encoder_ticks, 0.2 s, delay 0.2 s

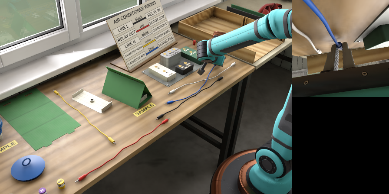R joints 16 -6 135 -64 51 111, 500 -290 25, 7 -75 -65, 100 9 0, 11. Base. Camera -52 1072 885, 47 -65 -60, -81 -58 0
2231,1975,3579,1319,2633,3311,11,0,0,2048

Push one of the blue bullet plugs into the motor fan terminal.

2330,1913,3463,1582,2735,3061,0,0,0,2048
